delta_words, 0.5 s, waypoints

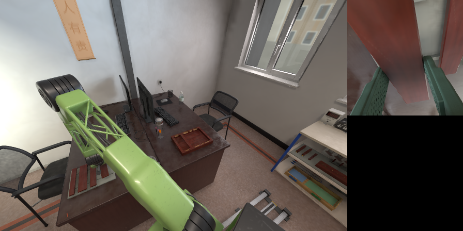R -552 907 603, -22 91 36, -85 0 -53, 47. Base. Camera 979, 0 58 81, 100 0 0

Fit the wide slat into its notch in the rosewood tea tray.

R right 150 up 46 away 68 ccw 32 close 9 B500500500
